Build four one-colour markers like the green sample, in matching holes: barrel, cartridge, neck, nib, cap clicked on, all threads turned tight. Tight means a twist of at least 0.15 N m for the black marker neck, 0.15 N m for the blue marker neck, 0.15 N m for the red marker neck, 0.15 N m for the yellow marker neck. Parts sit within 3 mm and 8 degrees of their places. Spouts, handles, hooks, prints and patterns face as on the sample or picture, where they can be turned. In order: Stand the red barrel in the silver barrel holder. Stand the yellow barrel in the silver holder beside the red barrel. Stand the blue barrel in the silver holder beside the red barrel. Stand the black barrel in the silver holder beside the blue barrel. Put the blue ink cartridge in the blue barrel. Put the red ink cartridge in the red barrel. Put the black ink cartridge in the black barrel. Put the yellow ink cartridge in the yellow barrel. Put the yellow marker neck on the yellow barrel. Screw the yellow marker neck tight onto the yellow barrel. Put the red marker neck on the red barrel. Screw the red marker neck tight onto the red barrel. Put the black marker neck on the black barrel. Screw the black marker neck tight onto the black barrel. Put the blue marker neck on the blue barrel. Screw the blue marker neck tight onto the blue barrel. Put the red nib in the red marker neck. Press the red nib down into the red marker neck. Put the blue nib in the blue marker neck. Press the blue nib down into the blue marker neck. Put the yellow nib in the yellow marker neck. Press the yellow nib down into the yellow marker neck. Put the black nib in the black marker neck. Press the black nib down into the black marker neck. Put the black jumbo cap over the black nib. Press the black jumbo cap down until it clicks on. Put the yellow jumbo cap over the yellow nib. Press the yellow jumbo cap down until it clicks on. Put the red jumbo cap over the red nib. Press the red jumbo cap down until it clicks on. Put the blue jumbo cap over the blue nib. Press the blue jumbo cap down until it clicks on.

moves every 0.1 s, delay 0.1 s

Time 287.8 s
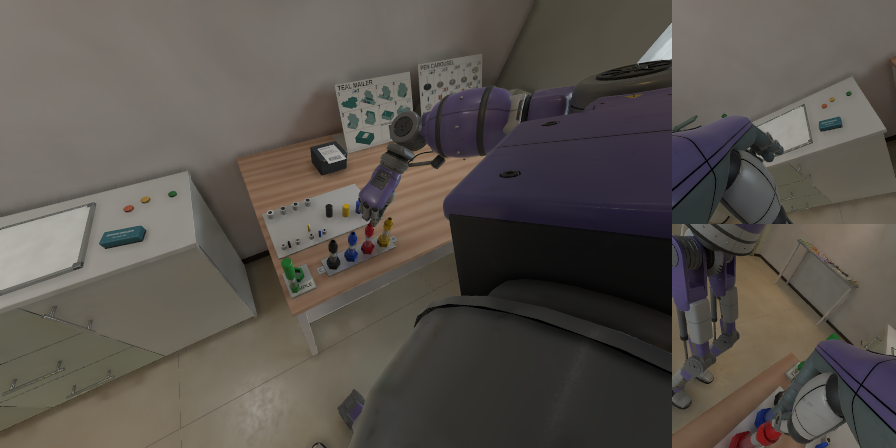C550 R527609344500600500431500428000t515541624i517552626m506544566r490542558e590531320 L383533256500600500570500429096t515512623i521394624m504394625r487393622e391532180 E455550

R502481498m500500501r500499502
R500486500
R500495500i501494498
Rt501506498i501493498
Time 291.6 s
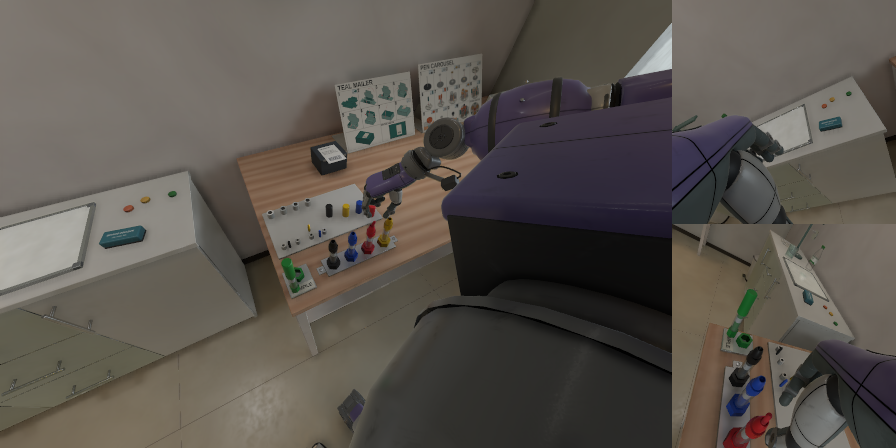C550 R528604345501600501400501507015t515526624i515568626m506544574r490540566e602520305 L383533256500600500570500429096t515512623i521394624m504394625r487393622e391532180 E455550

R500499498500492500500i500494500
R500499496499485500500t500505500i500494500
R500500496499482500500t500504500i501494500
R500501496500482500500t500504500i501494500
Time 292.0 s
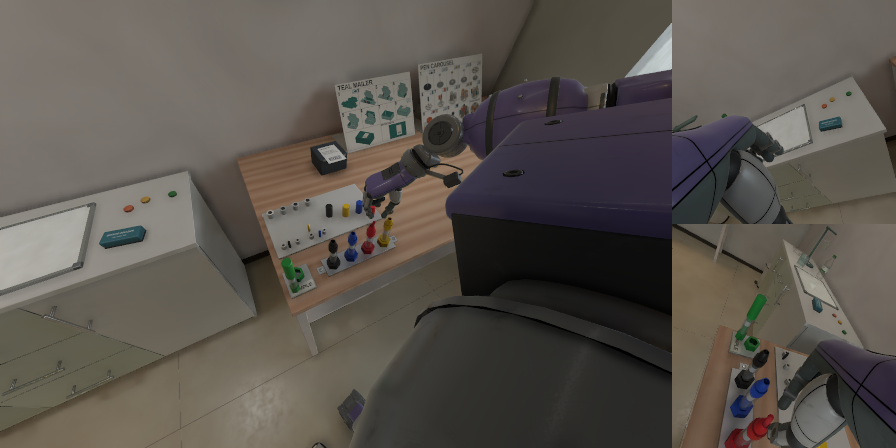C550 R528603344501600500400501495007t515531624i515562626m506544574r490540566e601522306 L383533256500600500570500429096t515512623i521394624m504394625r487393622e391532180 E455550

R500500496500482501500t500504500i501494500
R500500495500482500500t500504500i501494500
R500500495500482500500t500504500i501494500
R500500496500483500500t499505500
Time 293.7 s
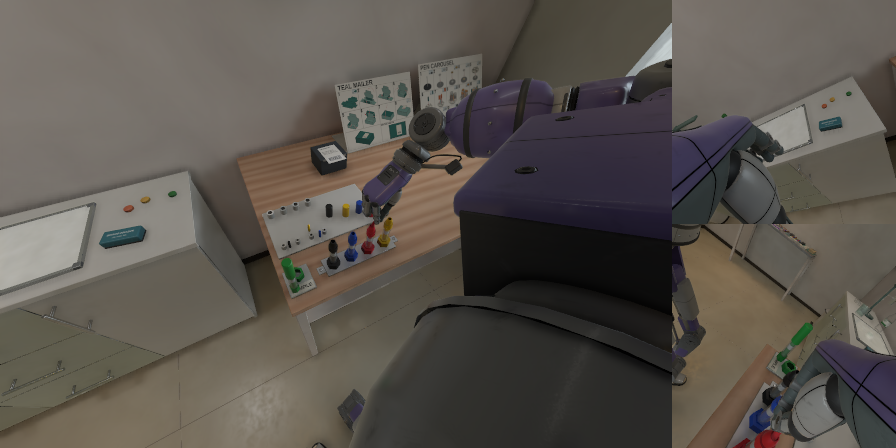C550 R528605341500600500412500452000t514541625i517551626m506544571r490540563e597526312 L383533256500600500570500429096t515512623i521394624m504394625r487393622e391532180 E455550

R500514501t501505498r500501498
R499508503
R497503505i501495499m500500499
R496500506i501496499
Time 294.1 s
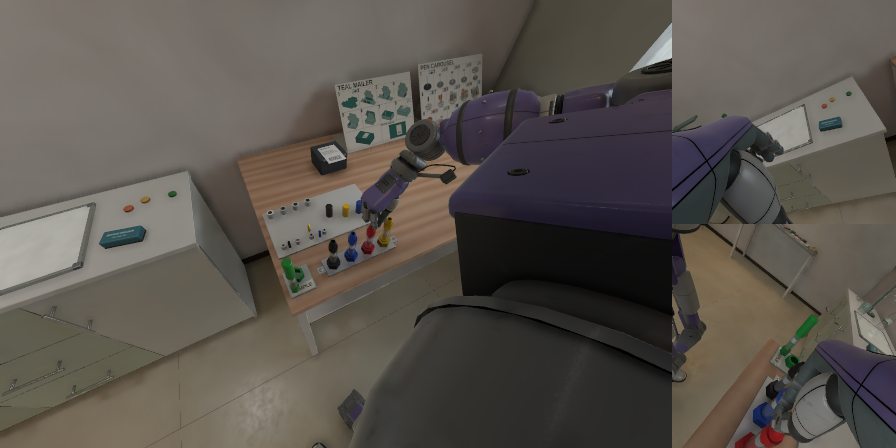C550 R527611342500600500412500452000t515541624i517552625m506544569r490541561e595527314 L383533256500600500570500429096t515512623i521394624m504394625r487393622e391532180 E455550

R496499506t501504499
R497500505
R498500503i501493497
R499500502t500507498i501491497r500500499
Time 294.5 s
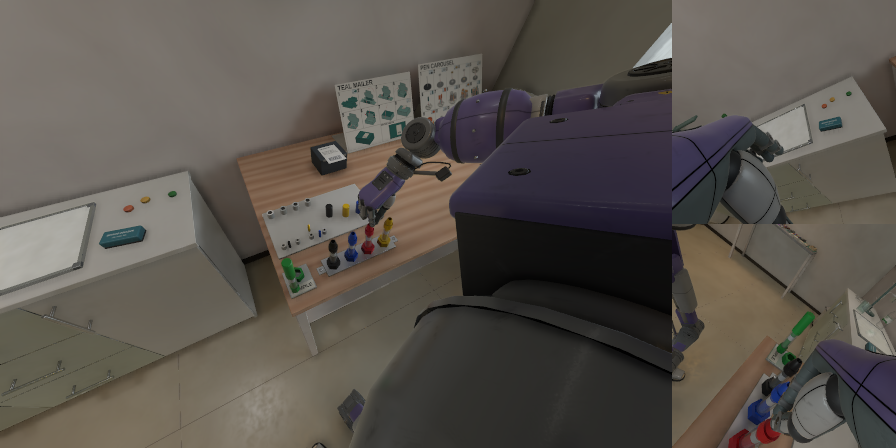C550 R526610345500600500412500452000t515540624i517551626m506544568r490541561e594528316 L383533256500600500570500429096t515512623i521394624m504394625r487393622e391532180 E455550

Rt500505498i501493497
R501499498
R503498494
R504491493t501506499i500496499
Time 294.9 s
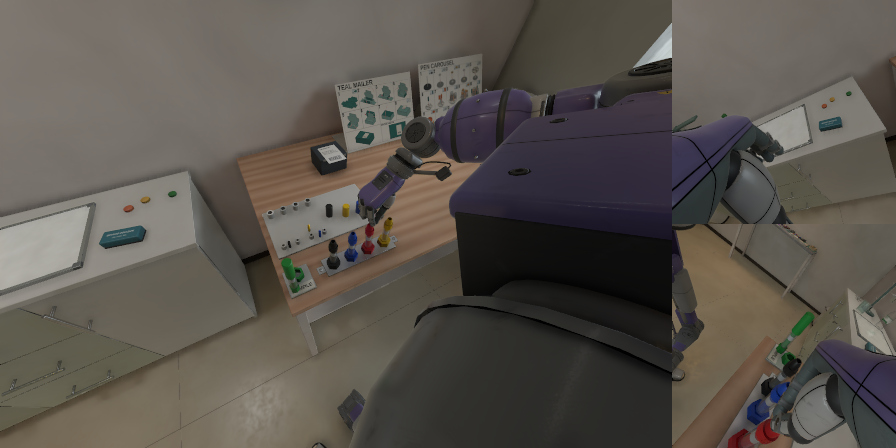C550 R526610344500600500412500452000t515540624i517550625m506544568r490541560e594528316 L383533256500600500570500429096t515512623i521394624m504394625r487393622e391532180 E455550

R503481496t501507499r500500501
R501480498i500494498
Rt501508498i501493498m500500499r500501500
R500498500i501492497m500500498r500501499
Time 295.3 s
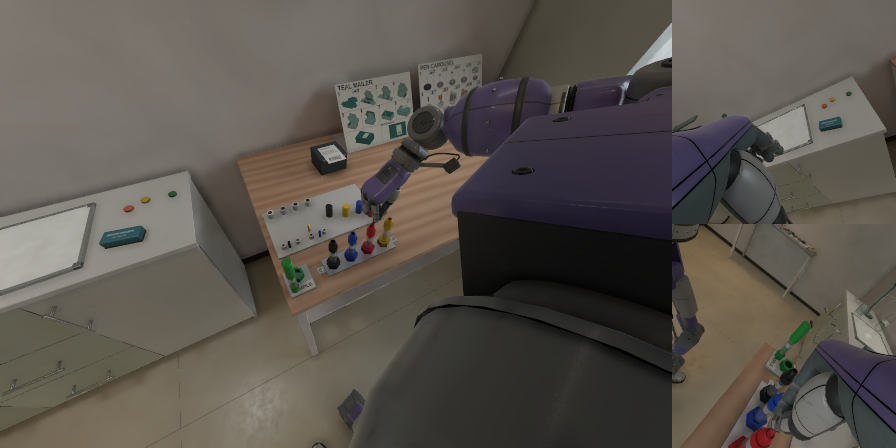C550 R527604343500600501412500452000t514541625i517551626m506544568r490541560e597526313 L383533256500600500570500429096t515512623i521394624m504394625r487393622e391532180 E455550

Rt501509497i501491497r500501498
Rt502510497i502490497m500501498r500500497
Rt501505498i501495498m500501498r500501497
Rt501504499i501496499m500501500r500499500
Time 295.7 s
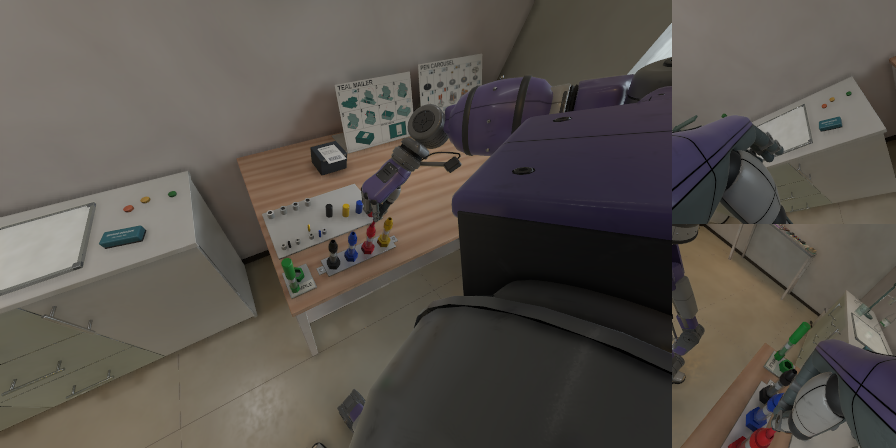C550 R527603343500600500412500452000t514541625i517551626m506544566r490542558e597526313 L383533256500600500570500429096t515512623i521394624m504394625r487393622e391532180 E455550

Rt501504498m500499502r500499502
Rt501502498i500498499m500499503r500499503
Rt501495499i500505500m500499504r500499504
R500499500t500487500i498515501m500500506r500499506
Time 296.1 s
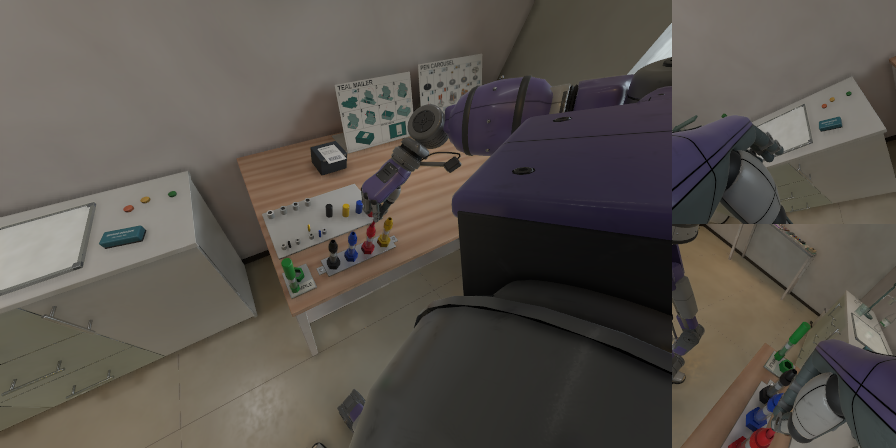C550 R527604343500600500412500452000t514539624i517551625m506544568r490541560e597526313 L383533256500600500570500429096t515512623i521394624m504394625r487393622e391532180 E455550

R500498500t500486500i498519500m500500506r500499506
R500499503
R501502508
R501503510
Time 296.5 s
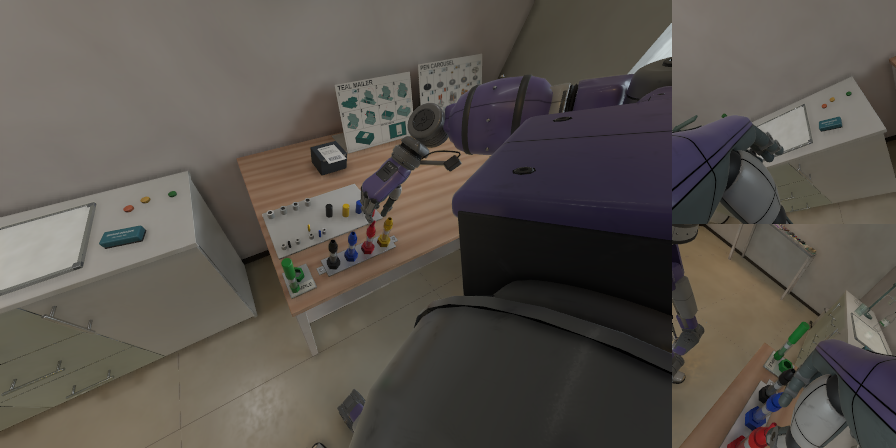C550 R527603344500600500412500452015t514526624i515568625m506544574r490540566e597526313 L383533256500600500570500429096t515512623i521394624m504394625r487393622e391532180 E455550

R501502508t501500500
R500501505
hold
hold
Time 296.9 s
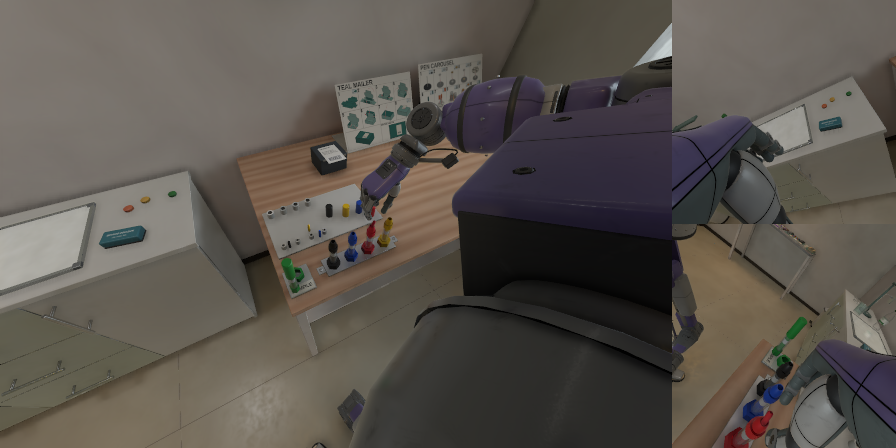C550 R527604346500600500412500452017t515525624i515569625m506544574r490540566e595527314 L383533256500600500570500429096t515512623i521394624m504394625r487393622e391532180 E455550

hold
R500500499500507499500
R500500499500514499500
R501500499500516500500
R501500499500515501500
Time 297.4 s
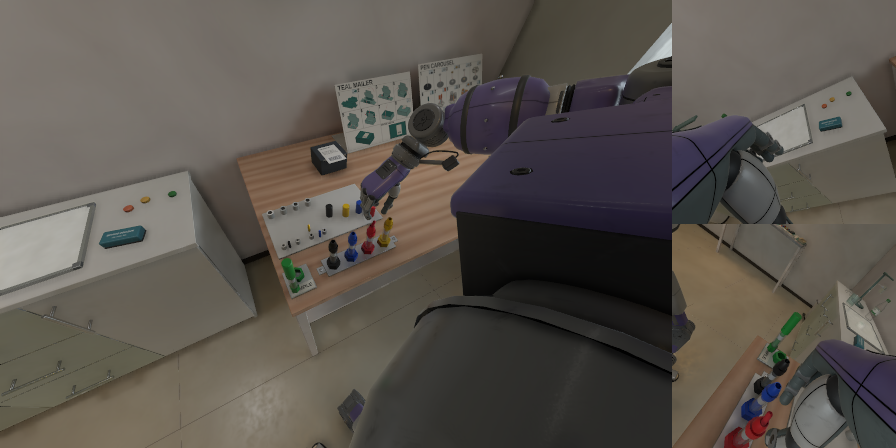C550 R527604346501600500409501459016t515525624i515569625m506544574r490540566e597526313 L383533256500600500570500429096t515512623i521394624m504394625r487393622e391532180 E455550

R500500499500515501500
R500500499500516500500
R500500498500516500500
R500499498500516500500
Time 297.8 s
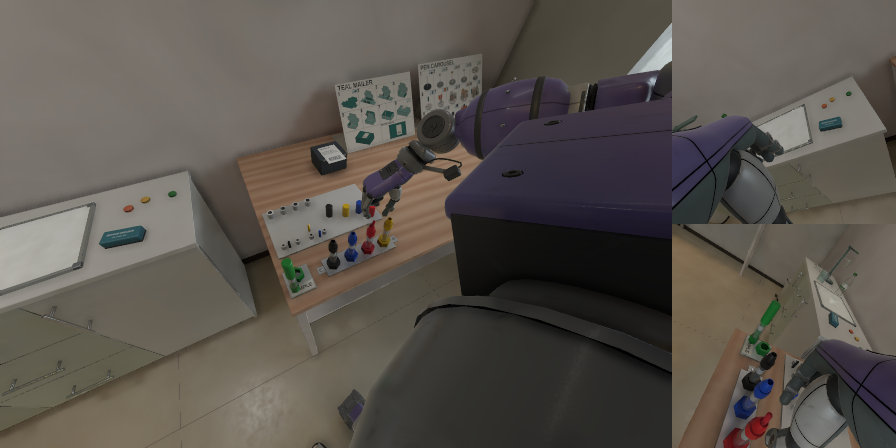C550 R528604346500600500401500485016t515525624i515569625m506544574r490540566e599523309 L383533256500600500570500429096t515512623i521394624m504394625r487393622e391532180 E455550

R501500499500516500500e506495491
R500500499500516500500
R500500499500516500500
R500501499500517500500
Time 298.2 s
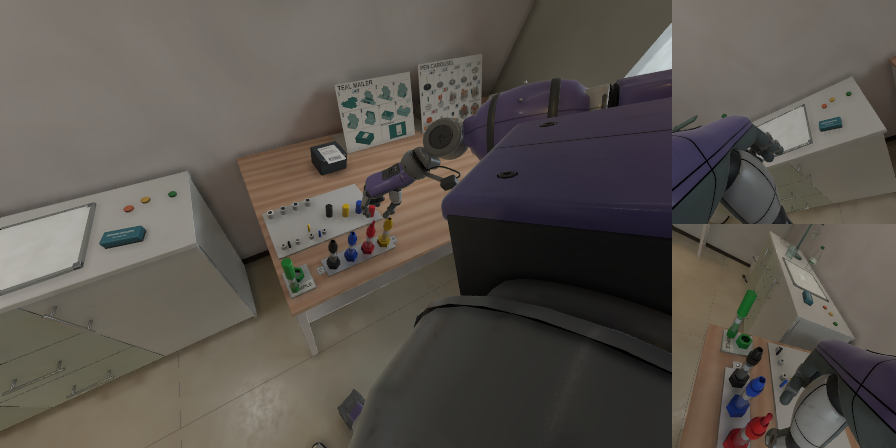C550 R528604345500600500400500507016t515525624i515569625m506544574r490540566e602520305 L383533256500600500570500429096t515512623i521394624m504394625r487393622e391532180 E455550

R500500499500517500500
R500499499500515500500
R500499499500510500500
hold
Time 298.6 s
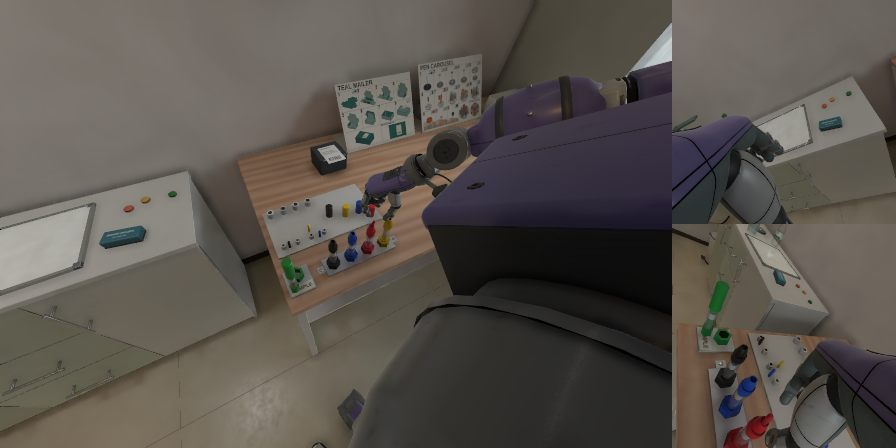C550 R528604345501600500406501534017t515525624i515569625m506544574r490540566e601515304 L383534256500600500570500429096t515512623i521394624m504394625r487393622e391532180 E455550

hold
hold
Rt500504500i500497500
R500499500500499500500
R500499499500493500500t500504500i500496500
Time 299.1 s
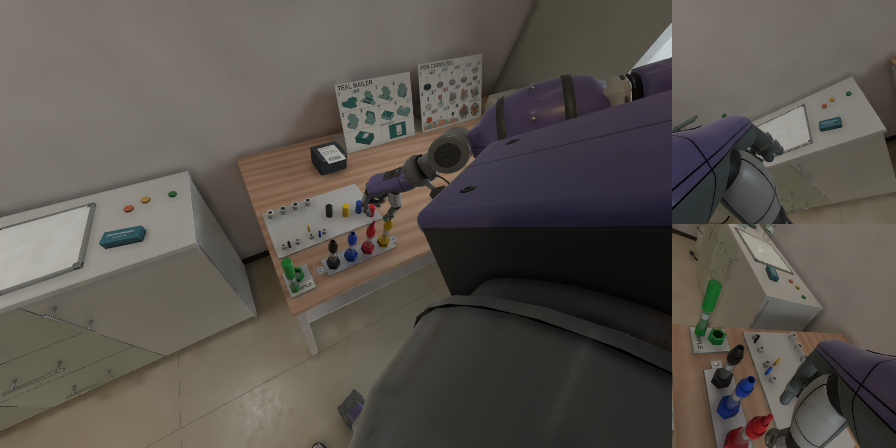C550 R528604345501600500407501537016t515526624i515569625m506544574r490540566e601514304 L383534256500600500570500429096t515512623i521394624m504394625r487393622e391532180 E455550

R501500499500486500500t500503500i500496500
R500501498500482500500t500503500
R500500498500481500500t500503500i500496500
R500500498500481500500t499503500i500496500
